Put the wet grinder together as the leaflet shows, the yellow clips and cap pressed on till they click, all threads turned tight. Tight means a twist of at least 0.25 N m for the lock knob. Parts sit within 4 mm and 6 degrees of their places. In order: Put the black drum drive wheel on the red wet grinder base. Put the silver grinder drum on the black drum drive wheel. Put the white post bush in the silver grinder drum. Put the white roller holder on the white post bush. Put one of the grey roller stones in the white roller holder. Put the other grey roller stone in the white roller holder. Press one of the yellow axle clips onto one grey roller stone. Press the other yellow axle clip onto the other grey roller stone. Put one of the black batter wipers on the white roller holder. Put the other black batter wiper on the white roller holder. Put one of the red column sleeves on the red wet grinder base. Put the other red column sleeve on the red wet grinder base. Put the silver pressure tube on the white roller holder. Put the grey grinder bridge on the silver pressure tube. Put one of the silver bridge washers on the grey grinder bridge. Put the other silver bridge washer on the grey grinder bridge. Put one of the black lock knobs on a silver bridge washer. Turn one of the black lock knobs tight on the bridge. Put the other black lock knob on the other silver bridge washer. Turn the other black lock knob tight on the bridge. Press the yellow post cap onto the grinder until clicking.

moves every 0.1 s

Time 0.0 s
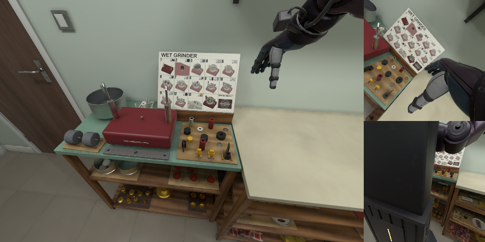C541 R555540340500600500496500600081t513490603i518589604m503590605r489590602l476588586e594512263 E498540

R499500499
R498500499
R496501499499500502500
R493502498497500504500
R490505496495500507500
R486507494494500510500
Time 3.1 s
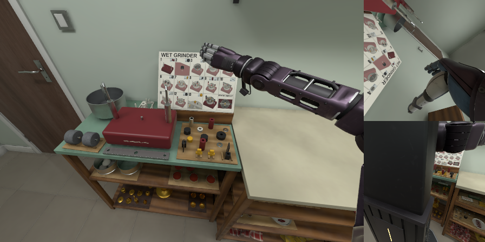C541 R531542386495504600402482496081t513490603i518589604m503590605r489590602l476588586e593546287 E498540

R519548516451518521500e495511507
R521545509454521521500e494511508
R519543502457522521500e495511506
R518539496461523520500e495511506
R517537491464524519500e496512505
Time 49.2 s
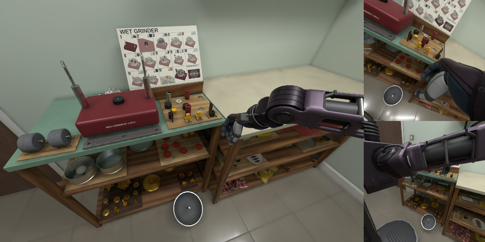C541 R537586327479597488484508598030t513518604i518560606m504561605r490561602l477562591e605535269 E498540

R499521500e500522499
R499524500e500524500
R499523500e501524500
R499520499e501522499
R499520499e500521499
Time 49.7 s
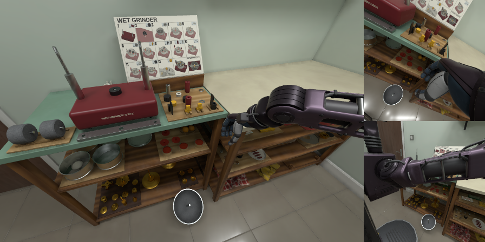C541 R537586327479597488484508598030t513518604i518560606m504561605r490561602l477562591e605535269 E498540

R499522499e500523499
R499524500e500525500
R499523500e501524500
R499521500e501522500
R499519499e500520499
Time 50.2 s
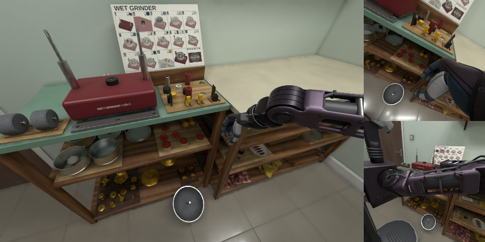C541 R537586327479597488484508598030t513518604i518560606m504561605r490561602l477562591e605535269 E498540

R499521499e500522499
R499523499e500524499
R499524500e501525500
R499522500e501523500
R499519500e500520499
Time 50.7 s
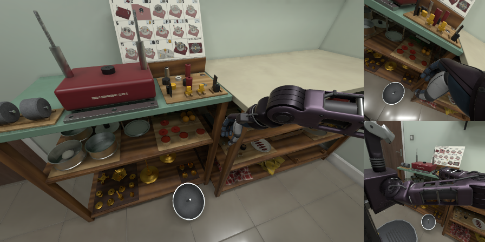C541 R537586327479597488484508598030t513518604i518560606m504561605r490561602l477562591e605535269 E498540

R499521500e500522499
R499523500e500524499
R500524499e501525499
R500523499e501524499
R499521499e501522499
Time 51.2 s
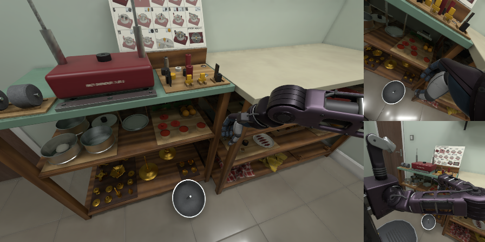C541 R537586327479597488484508598030t513518604i518560606m504561605r490561602l477562591e605535269 E498540

R499521500e500522500
R499520500e500522500
R499521500e500522500
R499521499e500522499
R499519500e500522499
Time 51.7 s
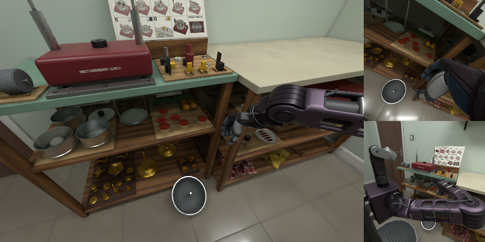C541 R537586327479597488484508598030t513518604i518560606m504561605r490561602l477562591e605535269 E498540

R499515500e500519499
R500511500e500514499
R500507499e501510499
R500505499e501505499
R499502500
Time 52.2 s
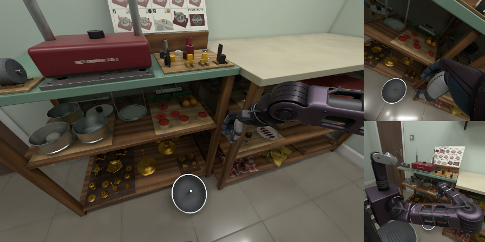C541 R537584327479597488484508598030t513518604i518560606m504561605r490561602l477562591e605535268 E498540

hold
R499500500
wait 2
R499501499
R499505499e501506499
R500510500e501512499
R500516500e500518499
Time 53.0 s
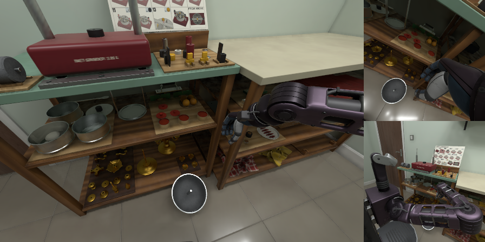C541 R537585327479597488484508598030t513518604i518560606m504561605r490561602l477562591e605535269 E498540

R499520500e500522499
R499525500e500525500
R499529500e501527501
R500529500e501525501
R499524499e501522500
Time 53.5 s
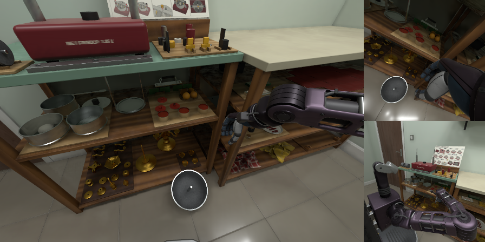C541 R537586327479597488484508598030t513518604i518560606m504561605r490561602l477562591e605536269 E498540

R499520499e500520499
R499520500e500522499
R500523500e500525500
R500522500e501524500
R499521499e501521500
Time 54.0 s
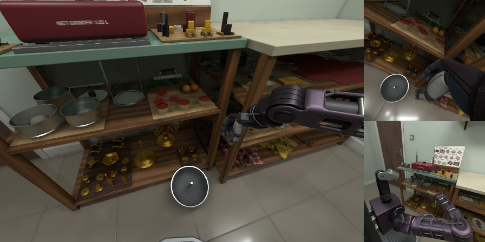C541 R537586327479597488484508598030t513518604i518560606m504561605r490561602l477562591e605536269 E498540

R499518499e500518499
R499520500e500520499
R499521500e500523499
R500524500e500525500
R500522500e501524499
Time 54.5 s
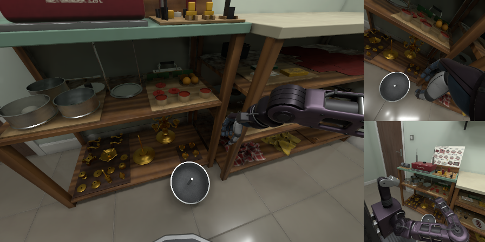C541 R537586327479597488484508598030t513518604i518560606m504561605r490561602l477562591e605536269 E498540

R500522500e500523500
R499522499e500522500
R499521499e500521500
R499520500e500521500
R500519500e500521499
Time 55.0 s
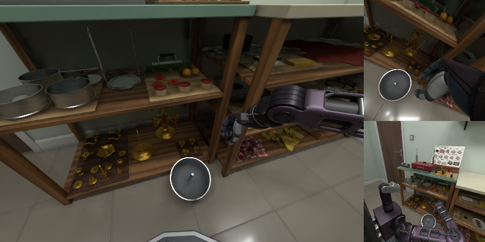C541 R537586327479597488484508598030t513518604i518560606m504561605r490561602l477562591e605536269 E498540

R500517500e500521499
R499512500e500517499
R499507500
hold
hold
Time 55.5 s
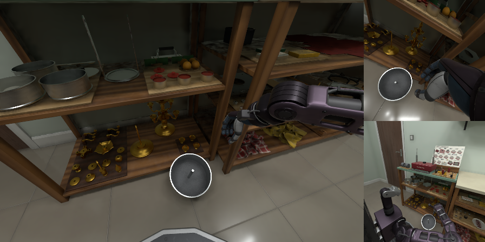C541 R537584327479597488484508598030t513518604i518560606m504561605r490561602l477562591e605535269 E498540

hold
hold
R497504502
R495508504
R490515508
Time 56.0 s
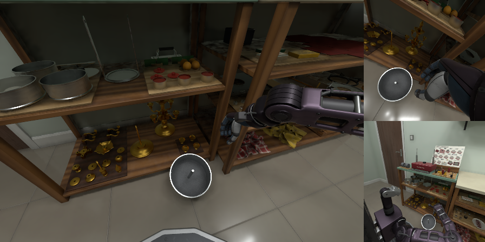C541 R536587328479597488484509598030t513518604i518560606m504561605r490561602l477562591e604535270 E498540

R487520511499500500500
R483527516
R479533519499500501500
R477537521499500501500
R476539522e473510533
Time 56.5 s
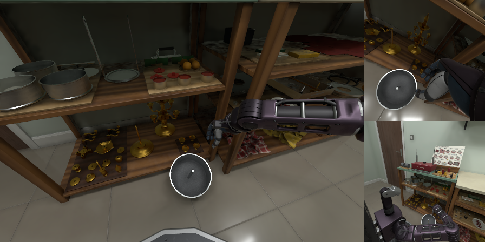C541 R526602337479597486484511598030t513518604i518560606m504561605r490561602l477562591e596538283 E498540

R476540522499500500500
R476541522
R477542522499500501500
R478542522499500501500
R479542522499500501500
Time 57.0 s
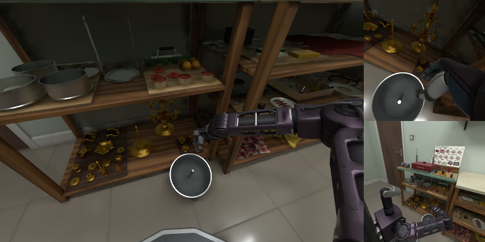C541 R516621347478596483483514598030t513518604i518560606m504561605r490561602l477562591e581547298 E498540

R479542522499500501500e468528521
R481542521499500501500e469526517
R484541519499500500500
R487537517499500500500
R489532515
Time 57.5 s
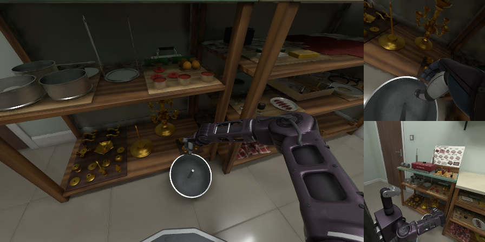C541 R506644357477595479482517597030t513518604i518560606m504561605r490561602l477562591e566562306 E498540

R493526512499501501500
R495521509
R497515506500500500500
R498510504
R500505502500500500500
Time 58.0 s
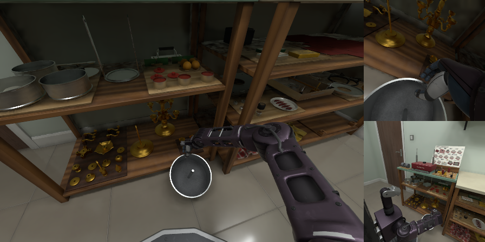C541 R505653361477595478483518597030t513518604i518560606m504561605r490561602l477562591e559570307 E498540

hold
hold
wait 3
R499500500
hold
R499500500
